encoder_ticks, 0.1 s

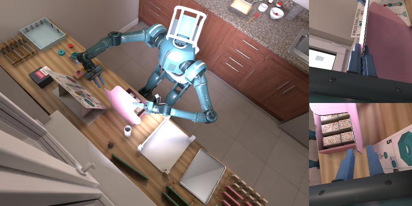R joints 94 24 -74 44 -64 94 -72, 606 -131 263, -7 60 -80, 99 14 2, 24. L joints 62 64 -65 116 -78 10 -105, 524 122 271, 60 -79 -8, -16 -2 -99, 2. Torso joints 374. Base. Camera 887 500 1357, -39 -25 -89, -74 66 14
3117,2318,1205,2552,1322,3120,1224,24,2759,2780,1304,3371,1162,2161,857,2,374,0,0,2048

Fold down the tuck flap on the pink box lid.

3117,2318,1205,2553,1322,3119,1225,24,2602,2742,1448,3364,1253,2154,610,0,374,0,0,2048
